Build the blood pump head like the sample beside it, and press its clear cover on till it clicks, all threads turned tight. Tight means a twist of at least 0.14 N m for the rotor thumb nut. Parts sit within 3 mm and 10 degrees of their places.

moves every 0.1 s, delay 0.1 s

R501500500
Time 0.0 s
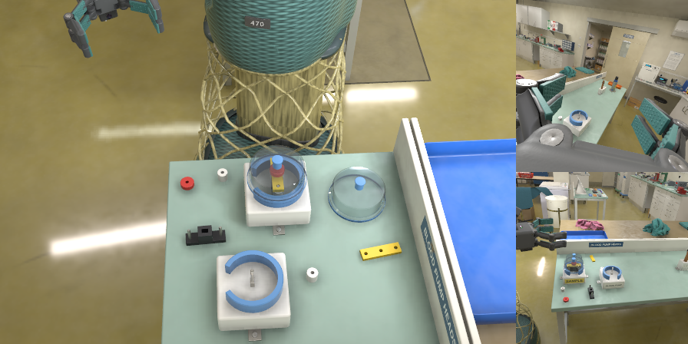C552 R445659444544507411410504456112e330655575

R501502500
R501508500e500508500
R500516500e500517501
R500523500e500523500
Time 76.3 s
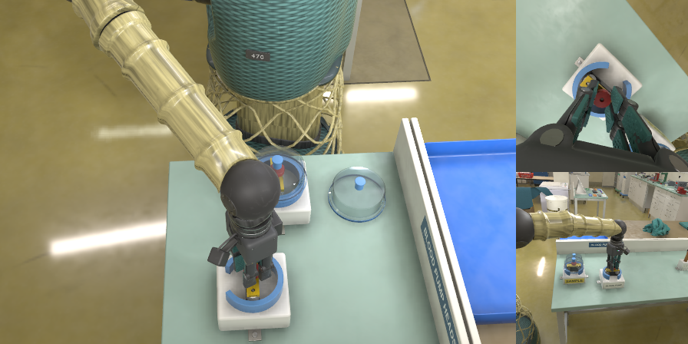C552 R496734379500600500454500589024e427648473

R500500499499515500500
R500500500499518500500
R500500499500517500500
R500500499500511500500
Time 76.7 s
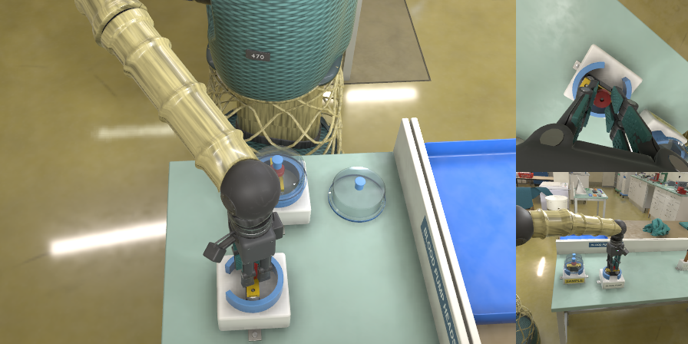C552 R496734379500600500470500595024e429646474

hold
hold
R500500500500500500500
hold
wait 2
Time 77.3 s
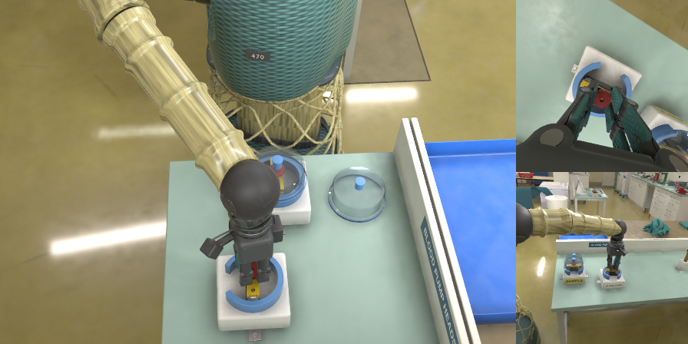C552 R496734379500600500479500598024e429646474

R500500500500500500522
hold
hold
hold
R501499500
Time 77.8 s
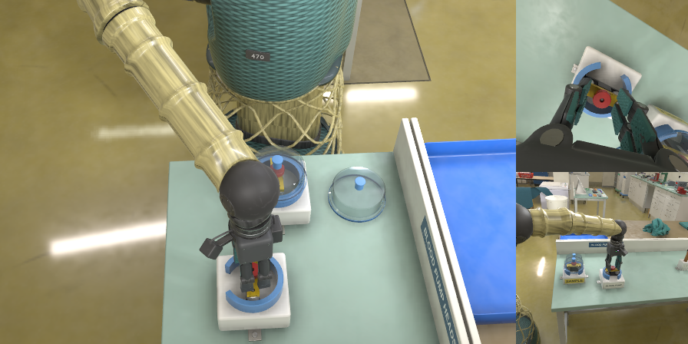C552 R496734379500600500479500598046e429646474

R500491500
R500481500499500500500
R504475504496497499500
R508475508493493499500
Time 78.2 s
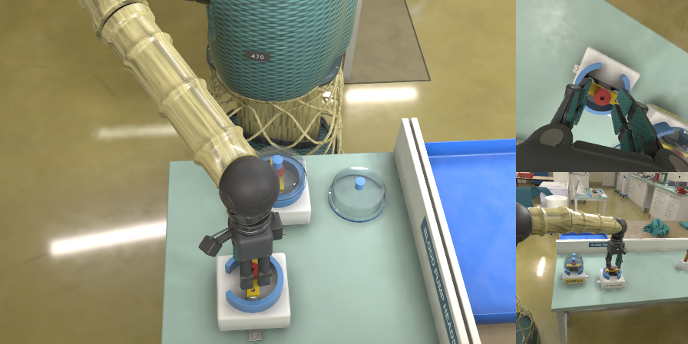C552 R496730379500600500479500598046e429644475

R513481513488488498500
R518489518483483497500
R524493524479478498500
R528493528477475501500
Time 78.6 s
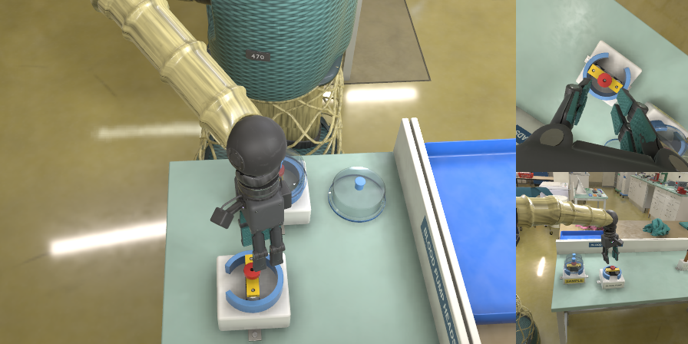C552 R501723384504598483463518591046e425636484

R533494532479472504500
R536495536482470506500
R537498538487468509500
R538500539491468512500
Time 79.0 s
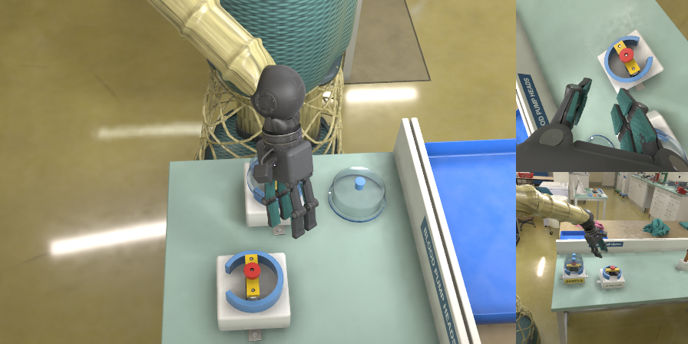C552 R515720398513589456429539559046e423625496

R539505539494468514500
R539511540495468515500
R539518541496468515500
R538524540496468514500
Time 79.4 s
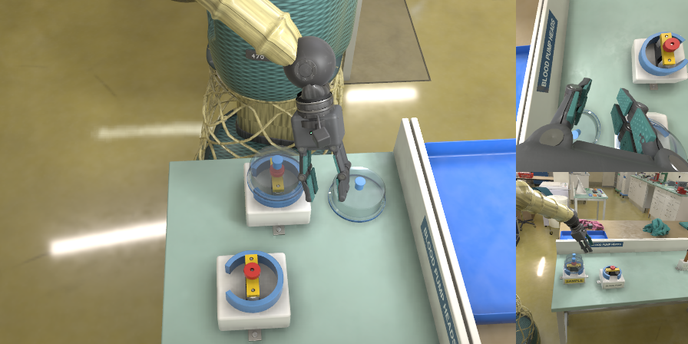C552 R532722415517587453404526514046e428622497

R535528536495470513500e525502492
R531528532496474511500e527502493
R524521525497481508500e521503493
R515515516498487505500e513503494
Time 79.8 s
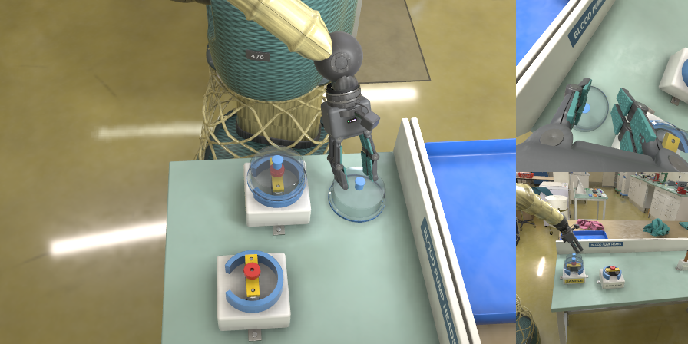C552 R547733431519587455405505469046e439623494

R506508507499493502500
R502503503
hold
R500500500
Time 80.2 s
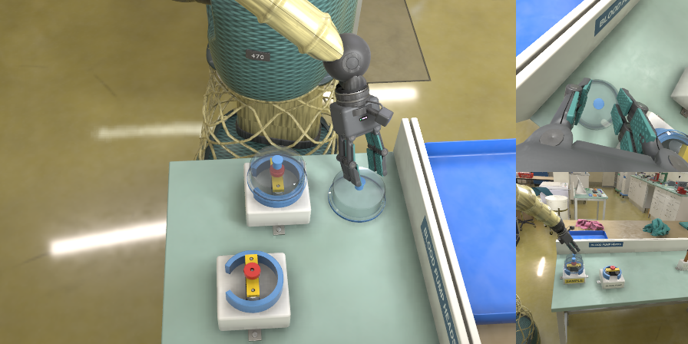C552 R551737435521587456409500457046e443623493

hold
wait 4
R500501500
hold
hold
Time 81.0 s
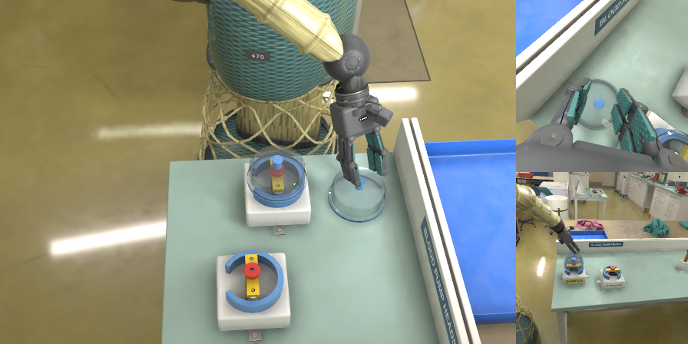C552 R551738435521587456409500458046e443624492

hold
R501508497
R502516494500500501500
R502519494
R501516497
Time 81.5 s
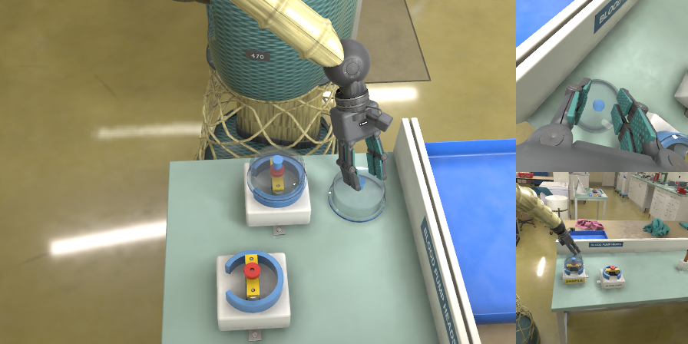C552 R552741434520588456409500458046e445625491

R500509500
hold
R500500500
hold
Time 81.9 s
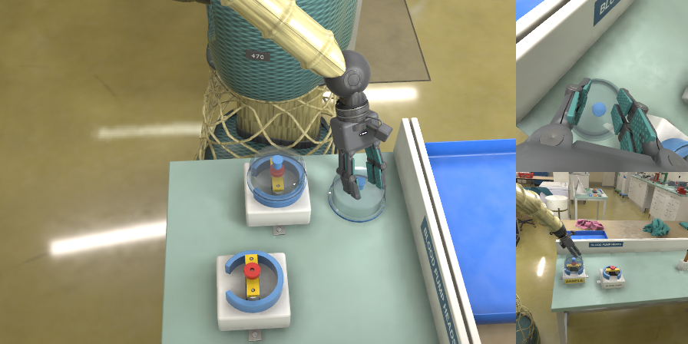C552 R552746433520588456409500458046e447626489

hold
R500500501500500500460
R500499501500500499460
R500499500500500499460
hold
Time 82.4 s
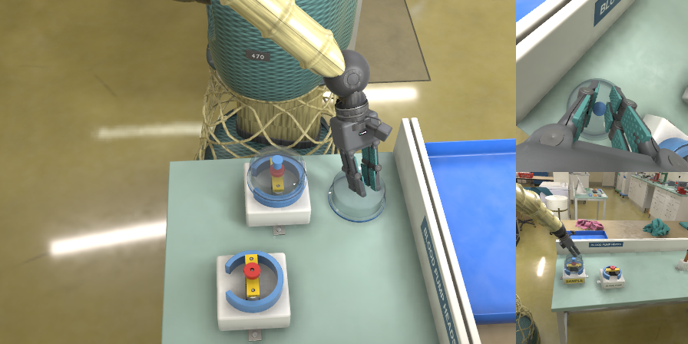C552 R552745433521587456409500458020e447626489

hold
R501498500
R500489500
R499480498
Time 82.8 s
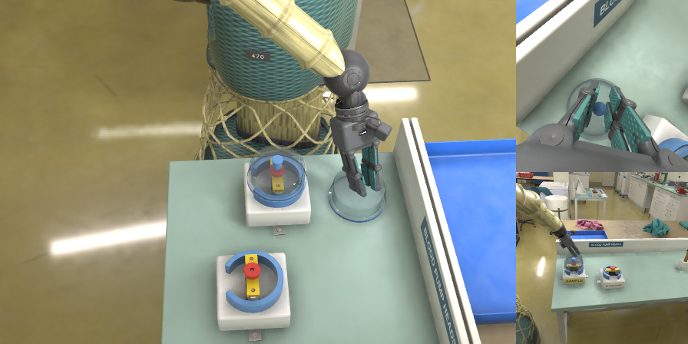C552 R552745433521588456409500458019e446626489

R498473490500501500500
R498469479500502500500
R496469464500503500500
R493471453500503500500
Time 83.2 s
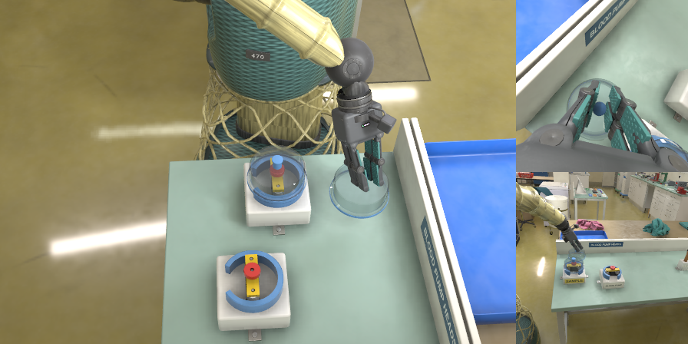C552 R551733426520588456409500459019e441626490

R488472448500503500500
R483472448499504500500
R477474451499505500500
R471476453499505500500
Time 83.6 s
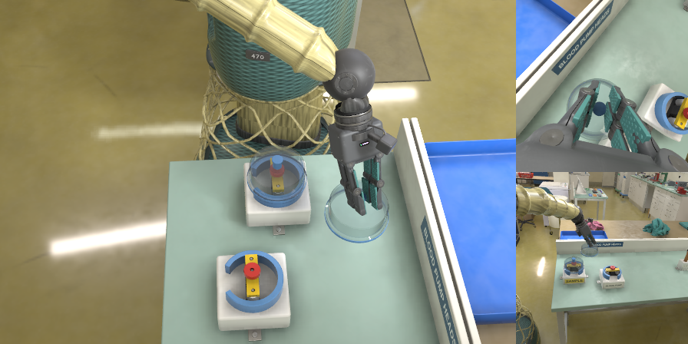C552 R545721404517588455407500464019e436631485

R463480455499505500500
R457482459499505500500e479507499
R451486466499505500500e475505502
R447490472500504500500e471505504
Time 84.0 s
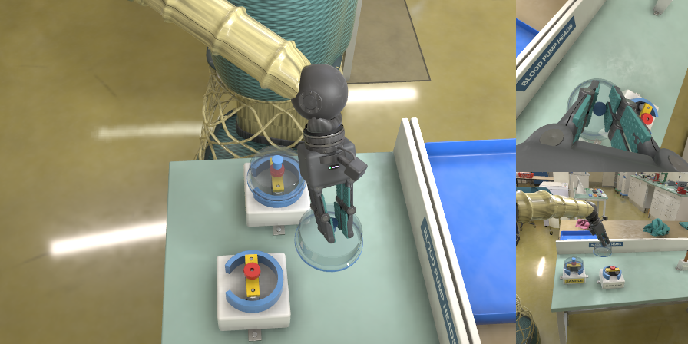C552 R528712386514588454404500471019e428636483

R444495479500504500500e468505507
R445499486500504501500e467505509
R453503492499504501500
R465507495
